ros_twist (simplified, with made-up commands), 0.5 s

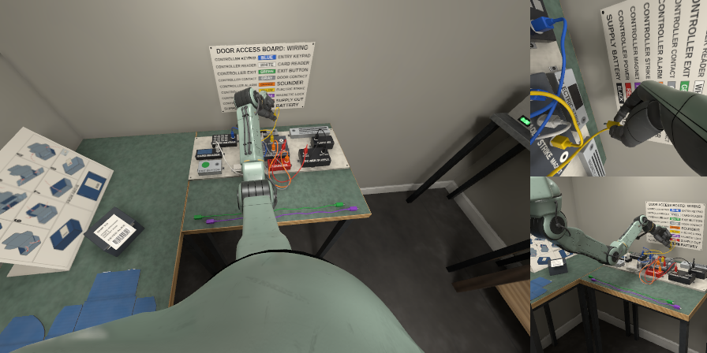R 875 167 993, 36 -58 -73, 86 52 1, 0, tips 21 43 148, 21 70 149, 8 54 75, -13 52 68. Base. Head 14 53. Camera 102 17 1568, 58 14 -80, 23 -97 0

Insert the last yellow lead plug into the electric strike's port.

twist: {linear: {x: 0.009, y: -0.003, z: -0.094}, angular: {x: -0.08, y: -0.08, z: -0.03}}
gripper: {position: 0.000}
thumb: {thumb_x: 0.000, thumb_y: -0.005, thumb_z: 0.002}
index: {index_x: -0.002, index_y: 0.004, index_z: 0.001}
middle: {middle_x: 0.000, middle_y: 0.000, middle_z: 0.000}
ring: {ring_x: 0.000, ring_y: 0.000, ring_z: 0.000}
cmd_vel: {linear: {x: 0.000, y: 0.000}, angular: {z: 0.000}}
head: {pan: 0.00, tilt: 0.00}
